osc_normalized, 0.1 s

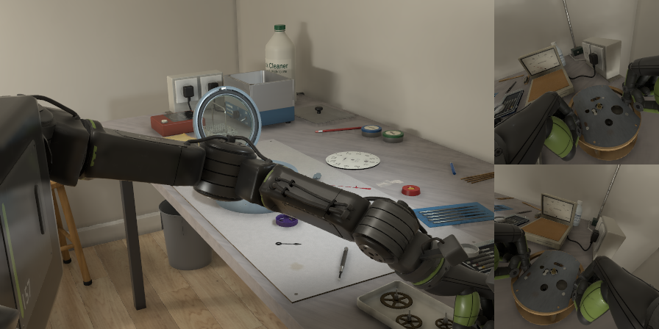R 674 -63 46, 0 40 -92, 98 20 8, 0, tips 21 44 81, 17 48 125, 6 44 74, -10 40 66, -22 39 59. L 647 48 44, 18 -35 -92, -96 -27 -9, 0, tips 21 -44 80, 17 -46 124, 6 -43 75, -10 -40 66, -22 -39 59. Base. Camera 259 -586 554, 11 94 -33, 99 -13 -4

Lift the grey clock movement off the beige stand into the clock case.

[-0.002, 0.004, 0.002, 0.000, 0.000, 0.000, 1.00, 0.000, 0.000, 0.000, 0.000, 0.000, 0.000, 0.000, 0.000, 0.000, 0.000, 0.000, 0.000, 0.000, 0.000, 0.000, 0.000, -0.006, 0.002, 0.000, 0.000, 0.000, 1.00, 0.000, 0.000, 0.000, 0.000, 0.000, 0.000, 0.000, 0.000, 0.000, 0.000, 0.000, 0.000, 0.000, 0.000, 0.000, 0.000, 0.000, 0.000]
